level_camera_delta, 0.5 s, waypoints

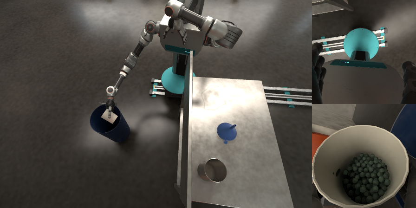R -476 1127 459, -4 30 -95, -38 88 29, 75, tips 0 -49 144, 23 41 147, 0 43 147, -23 45 146. L 86 668 838, 0 100 0, -94 0 35, 126, tips 0 76 145, 23 -74 147, 0 -74 147, -23 -74 147. Base. Camera 1368, -6 89 45, 100 6 0

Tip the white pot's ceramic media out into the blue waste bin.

R483498500485514452485t500517499i500490499m500488499r500488499 L500500500 B500500500
